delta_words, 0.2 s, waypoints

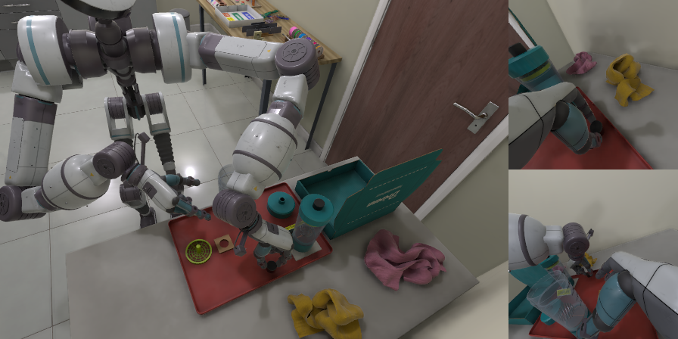R -97 679 486, 78 55 30, 36 -1 -93, 74, tips 22 -5 153, 22 125 154, 8 55 93. L 128 786 346, 2 98 -17, -99 -1 -17, 12, tips 21 -34 153, 23 -78 155, 8 -55 79. Base. Camera 824, 7 74 67, 100 -9 0

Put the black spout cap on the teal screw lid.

R left 8 down 13 near 22 tipnear 1 cw 1 tipleft 1 close 14t500511500i500490501m500500500 L left 6 up 37 away 6 cw 1 close 12t501484496i502515496m500500500
